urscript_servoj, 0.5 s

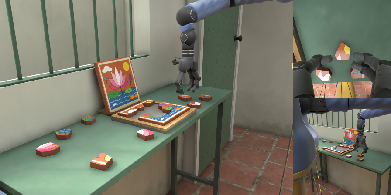R joints 98 85 -115 130 -76 -11 -90, 459 -515 846, 1 0 -100, -74 -68 -1, 53, tips 0 -38 162, 15 38 164, -15 38 164. Torso joints 712. Base. Camera 753 712 1189, -7 -96 -28, -100 8 -2
servoj([1.7055, 1.4888, -2.0057, 2.2656, -1.3234, -0.1916, -1.5648])
rq_move(166)
set_thumb([0.000, -0.038, 0.162])
set_index([0.015, 0.038, 0.164])
set_middle([-0.015, 0.038, 0.164])
set_torso([0.712])
set_base([0.000, 0.000, 0.0000])

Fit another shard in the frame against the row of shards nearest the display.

servoj([1.6542, 1.4711, -2.0250, 2.2466, -1.2677, -0.2384, -1.5682])
rq_move(167)
set_index([0.015, 0.038, 0.165])
set_middle([-0.015, 0.037, 0.164])
set_base([0.000, 0.000, 0.0007])
